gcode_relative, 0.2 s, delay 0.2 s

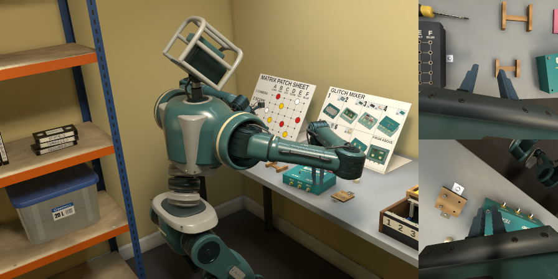R 397 -195 58, -1 2 -100, -74 67 2, 15. L 425 162 114, 45 -9 -89, -18 -98 0, 40. Base. Camera -654 -1226 828, 47 80 -37, 84 -53 -9

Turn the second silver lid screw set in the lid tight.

T1 G91 G1 X0.0 Y0.0 Z0.0 A-0.1 B0.4 C-25.3 S0.0
